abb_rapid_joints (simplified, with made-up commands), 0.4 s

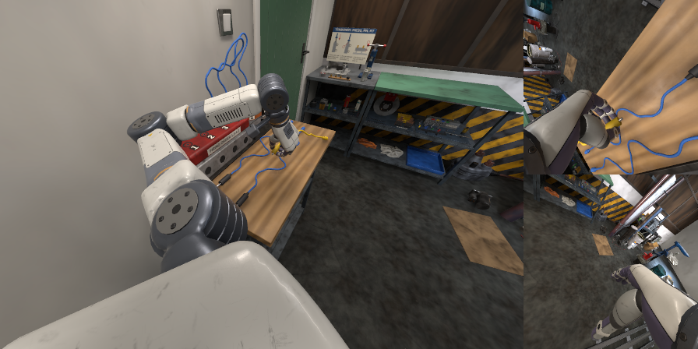R joints 76 34 -61 109 51 -98 61, 574 -116 138, 0 0 -100, 100 0 0, 96, tips 15 -12 123, 21 106 124, 4 106 125, -13 107 122, -28 104 102. L joints 113 104 -96 124 82 -89 -45, 357 512 122, 3 63 -78, -54 66 51, 12, tips 16 -33 124, 22 -60 125, 4 -60 125, -12 -55 121, -28 -56 109. Torso joints 566. Base. Head 64 43. Camera 86 74 483, 32 65 -69, 90 -44 0
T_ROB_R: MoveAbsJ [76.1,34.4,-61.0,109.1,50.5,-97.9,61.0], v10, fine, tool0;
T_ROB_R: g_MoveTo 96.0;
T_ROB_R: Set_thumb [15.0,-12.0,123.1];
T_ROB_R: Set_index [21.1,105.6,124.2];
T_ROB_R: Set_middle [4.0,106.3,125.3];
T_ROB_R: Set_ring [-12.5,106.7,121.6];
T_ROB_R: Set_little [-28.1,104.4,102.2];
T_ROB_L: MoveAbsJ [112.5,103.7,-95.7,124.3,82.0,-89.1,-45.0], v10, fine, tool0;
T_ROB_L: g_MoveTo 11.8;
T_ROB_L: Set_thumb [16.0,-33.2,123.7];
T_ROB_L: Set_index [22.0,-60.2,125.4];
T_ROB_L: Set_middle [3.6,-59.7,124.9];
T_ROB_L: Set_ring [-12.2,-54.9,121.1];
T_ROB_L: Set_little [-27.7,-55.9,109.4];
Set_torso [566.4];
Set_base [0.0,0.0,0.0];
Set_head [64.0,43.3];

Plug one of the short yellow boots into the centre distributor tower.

T_ROB_L: MoveAbsJ [108.7,101.8,-94.3,124.3,64.7,-90.1,-47.4], v150, fine, tool0;
T_ROB_L: g_MoveTo 0.0;
T_ROB_L: Set_thumb [18.5,-63.3,110.6];
T_ROB_L: Set_index [20.3,-42.2,118.2];
T_ROB_L: Set_middle [4.2,-50.1,120.7];
T_ROB_L: Set_ring [-11.7,-51.1,119.6];
T_ROB_L: Set_little [-27.8,-56.5,109.4];
Set_base [0.0,0.1,0.0];
